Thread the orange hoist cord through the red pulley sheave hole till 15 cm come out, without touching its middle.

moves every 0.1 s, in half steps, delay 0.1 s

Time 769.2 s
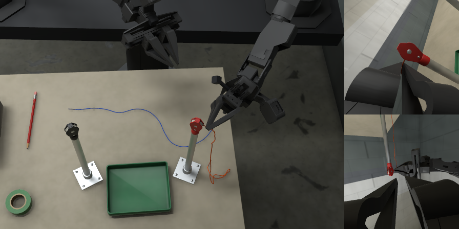C563 R512727391551509415585511552014 L531727349443502418483598514001

L644448434472472472500
L642444435469472471500
L642438435467472470500
L638432436463474467500
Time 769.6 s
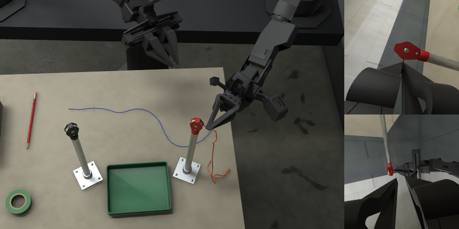C563 R512727391551509415585511552014 L531726349442502418500600502001

L636426437463474467500
L633420439460474466500
L630414443461474468500
L628414444467474479500
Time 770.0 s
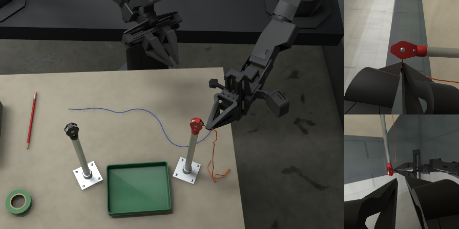C563 R512727391551509415585511552014 L531726349442502419520597488002

hold
hold
hold
L618422449488478511500
L605428455495480521500
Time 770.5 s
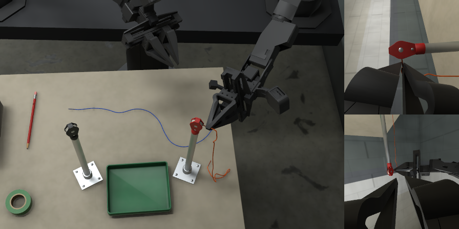C563 R512727391551509415585511552014 L531726349442501419525595484003

L593432462501482529500
L579438466505484531500
L567444473506488530500
L554448479507490532500
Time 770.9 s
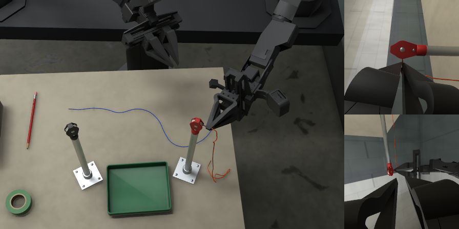C563 R512727391551509415585511552014 L531726349442502419514599492002

L542452485508492529500
L528458493508494529500
L515462499508498525500
L507466505507500523500
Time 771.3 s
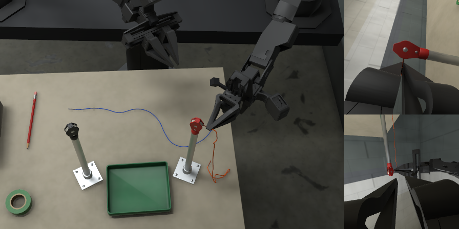C563 R512727391551509415585511552014 L531726349442502419499600503001

L504468507
hold
hold
L501470502495500503500
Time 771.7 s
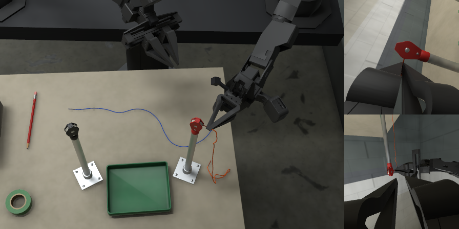C563 R512727391551509415585511552014 L531726349442502419492599508001

hold
hold
hold
L501470502494500501510
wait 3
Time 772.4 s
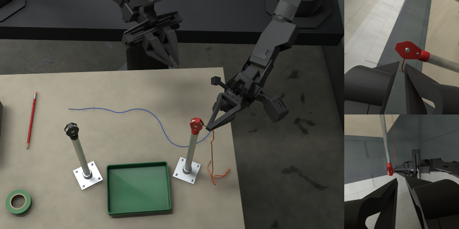C563 R512727391551509415585511552014 L531726349442502419492599508010

hold
hold
hold
hold
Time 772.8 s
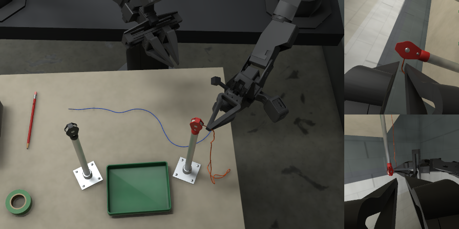C563 R512727391551509415585511552014 L531726349442502419492599508010

hold
hold
hold
hold
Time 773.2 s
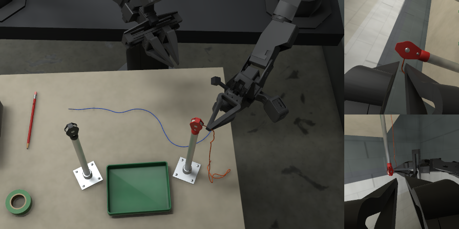C563 R512727391551509415585511552014 L531726349442502419492599508010

hold
hold
hold
hold
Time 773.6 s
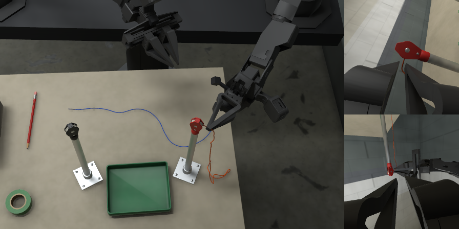C563 R512727391551509415585511552014 L531726349442502419492599508010

hold
hold
hold
R479458499493500495500 L506460520496502505506
